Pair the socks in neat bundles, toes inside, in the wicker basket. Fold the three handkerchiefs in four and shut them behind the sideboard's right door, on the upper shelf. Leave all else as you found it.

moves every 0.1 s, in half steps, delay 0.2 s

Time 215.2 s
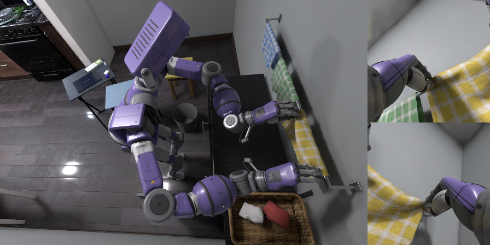C558 R581646284598517496517401499000t515538624i521551626m504551625r488551621e461646263 L583646337598517496483598501000t515459624i521446626m504446625r488443621e513657413

hold
hold
R489488500500500504500 L491486501500500504500
R479474498501500509500 L481472499501500509500
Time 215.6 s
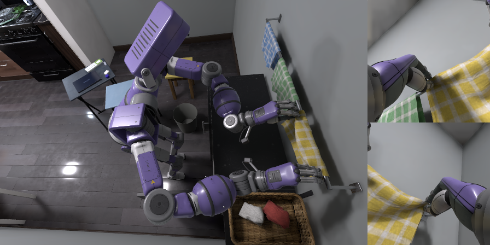C558 R581646284598517496517401499000t515538624i521551626m504551625r488551621e461646263 L583646337598517496483598501000t515459624i521446626m504446625r488443621e513657413

R468462500500500511500 L468464500502500511500
R460460504501500515500 L458460503501500513500
R450466508501500515500 L451466509501500515500
R444472512501498513500 L446474513501500513500e506478513
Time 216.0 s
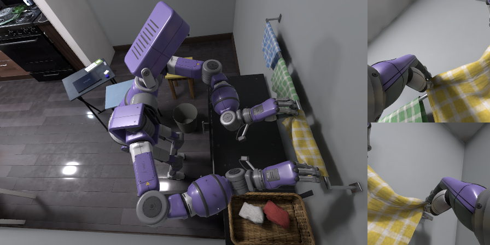C558 R575641284597524496524403499000t515538624i521551626m504550625r488551621e452645260 L577641337597524496476597501000t515459624i521446626m504446625r488443621e514654415

R445480515501498513500 L445480515501500513500e506464513
R449486517501500513500 L447484516501500513500e504464512
R460496521500500511500 L460496521500500511500e503482514
R473506526500500511500 L473506526500500511500e504502519
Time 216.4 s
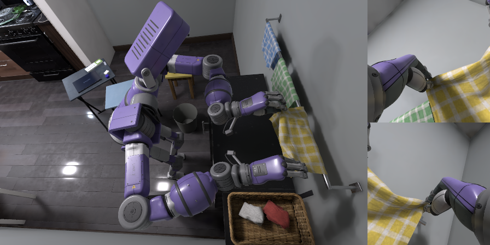C558 R562635287593535497535406498000t515537624i521551626m504550625r488551621e440646258 L564635340593535496465594502000t515459624i521446626m504446625r488443621e515648418

R483518534500500511500 L484518535500498511500e504520527
R489526541501500509500 L490526541501498509500e504526534
R496536548501500509500 L496534548501500509500e504526545
R501540552501500509500 L501538552501500509500e503526553
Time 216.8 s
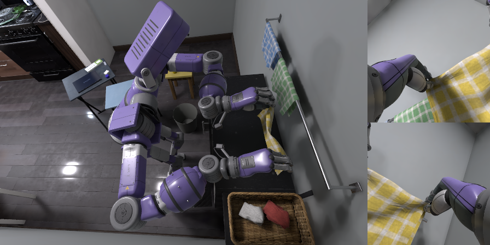C558 R557638293591541497541409499000t515537624i521551626m504550625r488551621e438646258 L559638346591541496459591501000t515459624i521446626m504446625r488443621e515651424

R504544555501500509500 L504544555501500509500e501524554
R506544556500500511500 L507546554501500509500e498522555
R508546557500500511500 L507546554500500511500e495524556
R508546557501500509500 L507546554500500511500e493522557
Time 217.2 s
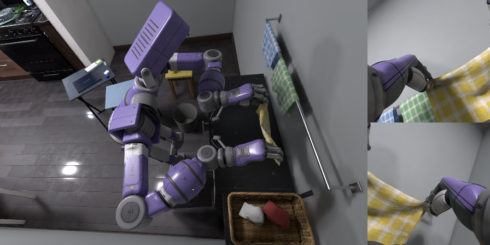C558 R557647305588548497548412498000t515537624i521551626m504550625r488551621e446645259 L559647358588547496453588502000t515459624i521446626m504446625r488443621e515656436

R505544553501500509500 L507544554501498509500
R505540549501500509500e550490511 L505540549501498509500
R505538549501498509500e552488516 L503540548501500509500
R503536553501500509500 L503538553501500509500
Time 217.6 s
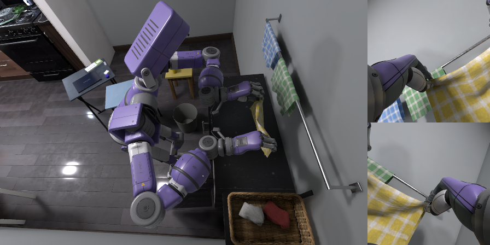C558 R558657317584554497554416498000t515537624i521551626m504550625r488551621e457644261 L560657369584553497447585502000t515459624i521446626m504446625r488443621e513661448

R504538555501500509500 L506538556501500509500
R506538556499500508500 L506536556501500509500e479508559
R506538556499500508500 L506538556501500509500e477504560
R504538555501500509500 L507538554501500509500e474506556
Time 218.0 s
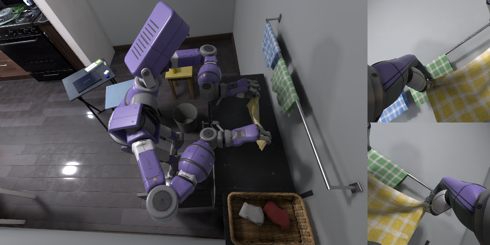C558 R559667330580559497559420498000t515537624i521551626m504550625r488551621e469643266 L561667383580560497440580502000t515459624i521446626m504446625r488443621e509664461

R506538552501500509500 L506538552501500509500e473508552
R507540548501500509500 L506540550501500509500e472508549
R507542543501500509500 L507542543500500506500e473508541
R506542539499500508500 L507544537500500506500
